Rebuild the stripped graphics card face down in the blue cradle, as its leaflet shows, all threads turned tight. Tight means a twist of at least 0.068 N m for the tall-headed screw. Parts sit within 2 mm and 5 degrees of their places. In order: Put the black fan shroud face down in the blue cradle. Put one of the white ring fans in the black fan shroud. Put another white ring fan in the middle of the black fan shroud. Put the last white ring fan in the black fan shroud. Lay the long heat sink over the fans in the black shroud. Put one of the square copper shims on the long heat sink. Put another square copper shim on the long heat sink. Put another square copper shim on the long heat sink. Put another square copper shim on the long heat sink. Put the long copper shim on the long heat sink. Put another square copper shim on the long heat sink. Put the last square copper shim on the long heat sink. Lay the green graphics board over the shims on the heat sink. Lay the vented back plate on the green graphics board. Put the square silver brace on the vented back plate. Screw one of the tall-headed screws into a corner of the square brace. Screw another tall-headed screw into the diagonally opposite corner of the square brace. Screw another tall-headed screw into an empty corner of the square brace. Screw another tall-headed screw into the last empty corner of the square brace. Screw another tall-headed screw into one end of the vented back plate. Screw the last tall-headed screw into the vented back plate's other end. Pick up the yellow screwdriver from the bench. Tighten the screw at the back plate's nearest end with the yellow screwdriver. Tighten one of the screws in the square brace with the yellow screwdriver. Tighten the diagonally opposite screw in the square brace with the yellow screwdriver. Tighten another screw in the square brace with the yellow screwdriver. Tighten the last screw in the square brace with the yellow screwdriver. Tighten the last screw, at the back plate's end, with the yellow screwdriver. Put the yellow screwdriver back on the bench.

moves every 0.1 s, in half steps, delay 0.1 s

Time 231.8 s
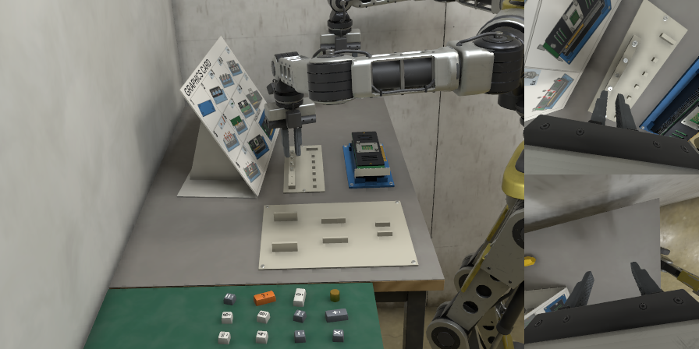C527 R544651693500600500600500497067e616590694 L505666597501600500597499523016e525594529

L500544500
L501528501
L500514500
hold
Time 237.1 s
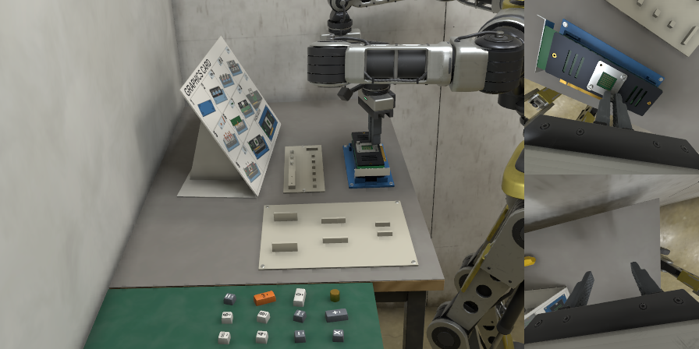C527 R544651693500600500600500497067e616589694 L556665609500600500488500599007e525592546

L499502501500612500500
L500502503500610500500
L500502503500610500500
L500502503500612500500e501492504
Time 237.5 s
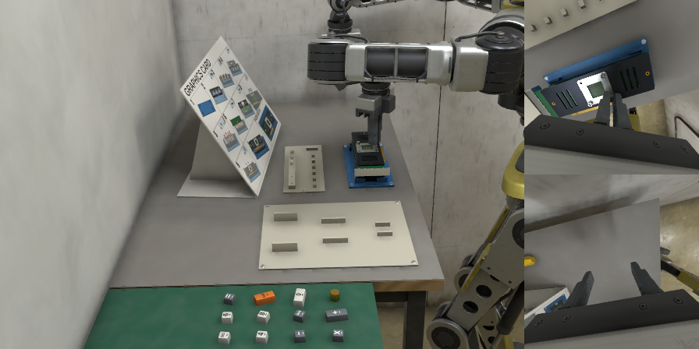C527 R544651693500600500600500497067e616590694 L556665609500600499565500576007e525591547

L500502500500612500500
L500502500501610499500
L500500500501610499500
L501500501500610500500
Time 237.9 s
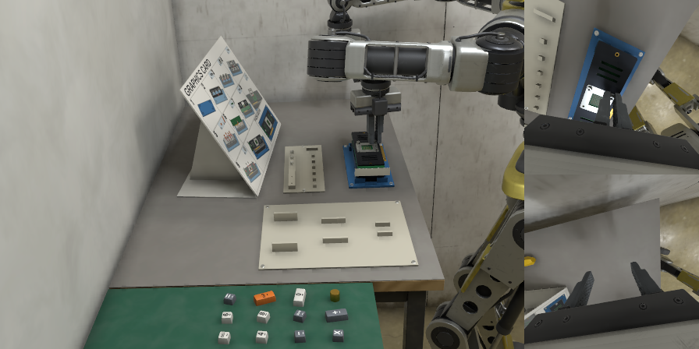C527 R544651693500600500600500497067e616590694 L556665609500600500600500504007e525590547

L501502501500610500500e500490503
Re501506501 L500500500500610500500
L501500499500610500500
L501500499500610500500
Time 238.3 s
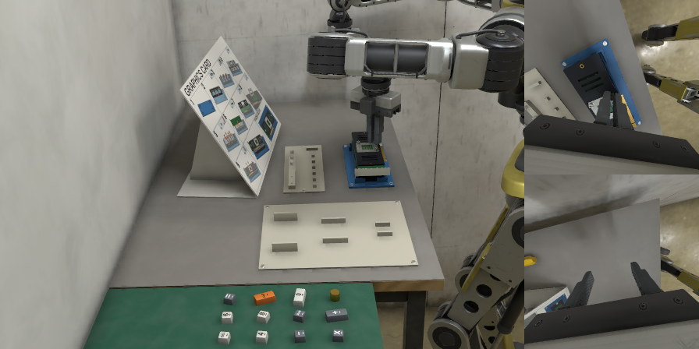C527 R544650693500600500600500497067e616590694 L556665609500600500570500429007e525589547

L501500499499610499500
L501500499499610499500
L501500499500610500500
L501500499500608500500
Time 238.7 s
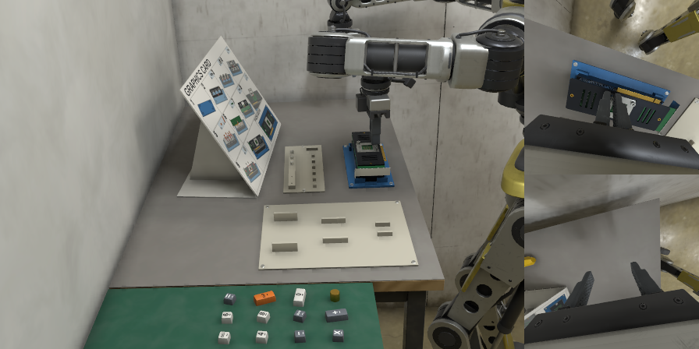C527 R544651693500600500600500497067e616591694 L556665609500600500495500400007e525589547

L501500499500608500500
L499500499500610500500e501492501
L499500499499610499500
L500500500500610500500
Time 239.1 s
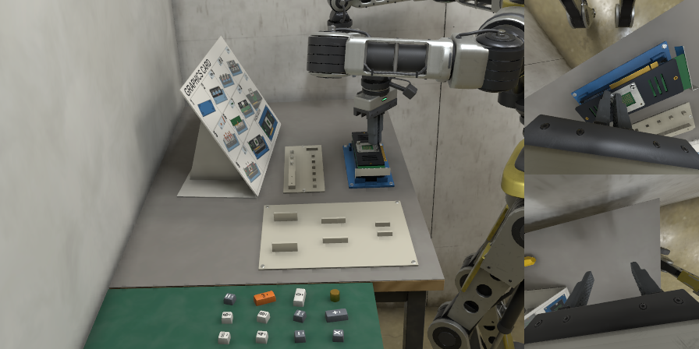C527 R544651693500600500600500497067e616591694 L556665609500600500423500436007e526588547

L500500500500602500500
L500500500500564500500
hold
hold
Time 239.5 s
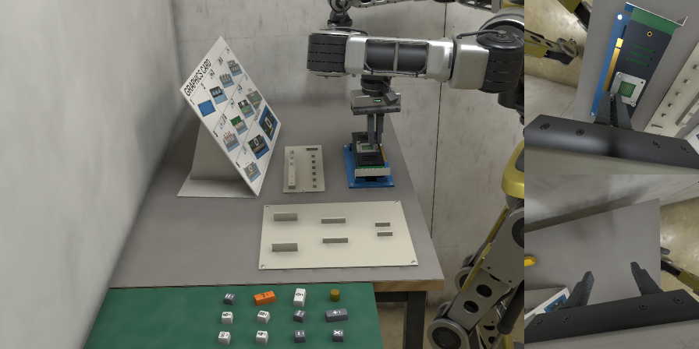C527 R544651693500600500600500497067e616591694 L556665609500600500400500499007e526588547

L500500500500500500500
hold
L500500500500500500510
L499500501500500500506
L499502501500492500500
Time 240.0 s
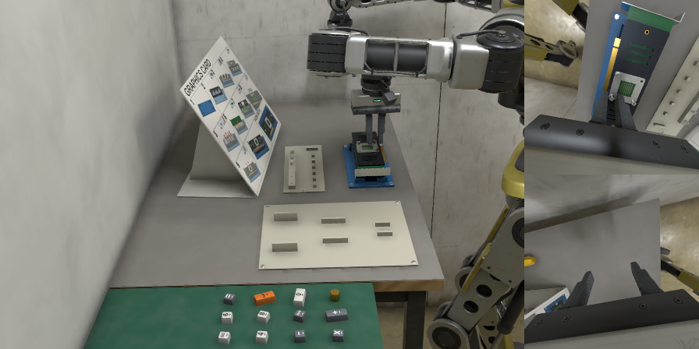C527 R544651693500600500600500497067e616591694 L556665609500600500400500501015e526588547

L499502501500454500500
L499500501500414500500e500498500
L500498500500396500500
L500500500500392500500
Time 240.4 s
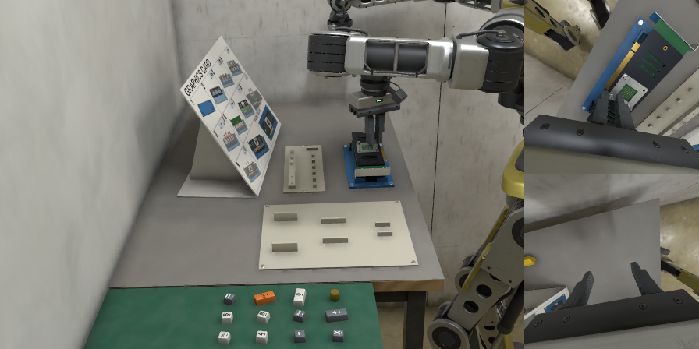C527 R544651693500600500600500497067e616591694 L556665609501600500405500468013e526588547

L500500500500390500500
L500500500500390500500e500498500
L500500500500390500500
L500500500500390500500
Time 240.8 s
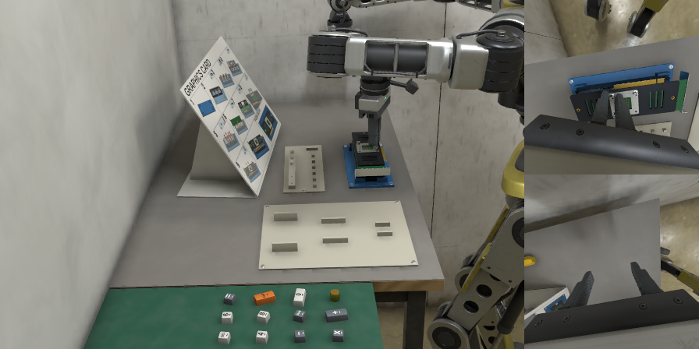C527 R544651693500600500600500497067e616591694 L556665609500600500459500409013e526588547

L500500500500390500500
L500500500500392500500
L500500500500392500500e500498500
L500500500500390500500
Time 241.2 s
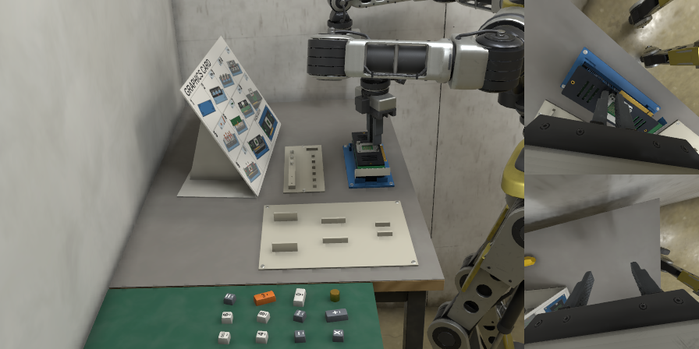C527 R544651693500600500600500497067e616591694 L556665609500600500548500413013e525589547

L500500500500390500500
L500500500500390500500
L500500500500390500500
L500500500500392500500e500498500
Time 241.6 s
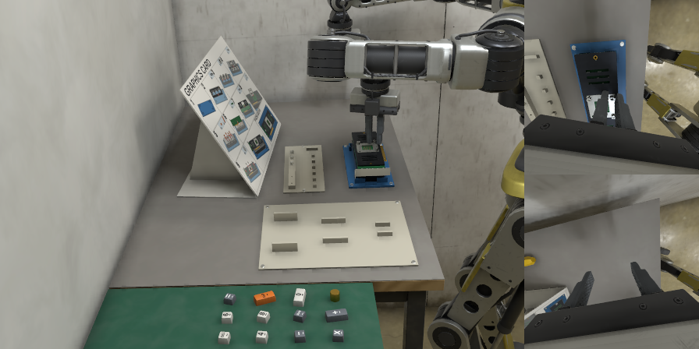C527 R544651693500600500600500497067e616591694 L556665609500600500594500467013e525590547

L500500500500392500500
L500500500500390500500
L500500500500390500500
L500500500500390500500
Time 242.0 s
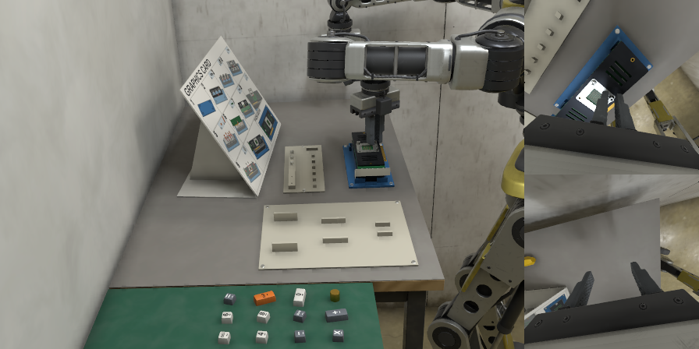C527 R544651693500600500600500497067e616591694 L556665609500600500583500556013e525591547

L500500500500392500500e500500500
L500500500500392500500
L500500500499390501500
L500502500499390499500
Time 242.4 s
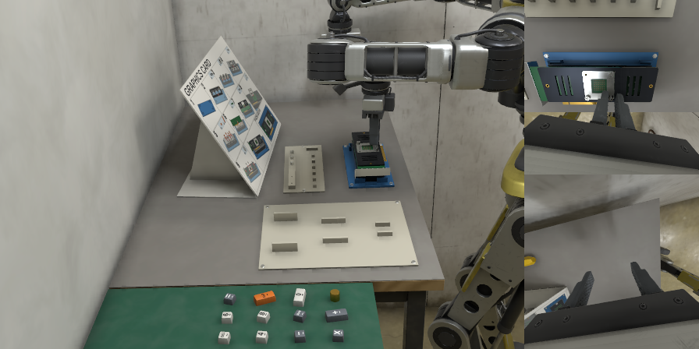C527 R544651693500600500600500497067e616590694 L556665609500600500516500599013e525591546

L500500500500390500500e500502497
L500500500500398500500
L501500501500438500500
L500500500500478500500
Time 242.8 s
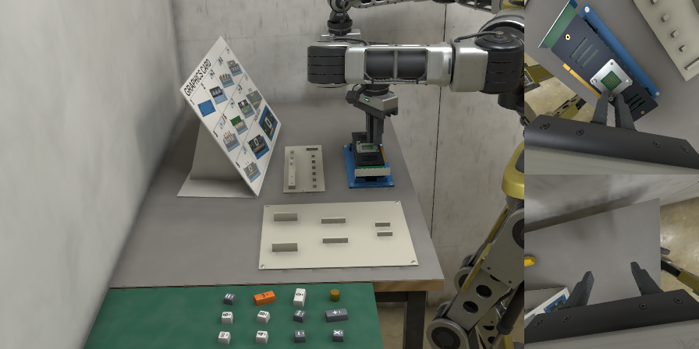C527 R544651693500600500600500497067e616591694 L556665609500600500443500582013e525593546

hold
hold
L500500500500546500487
L500500500500592500500
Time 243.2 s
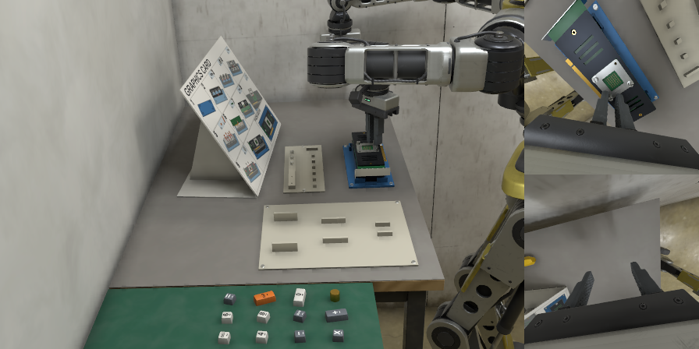C527 R544651693500600500600500497067e616591694 L556665609500600500440500580013e525593546

L500500500500608500500e501492504
L500500500500608500500
L500500500500610500500
L500500500500610500500
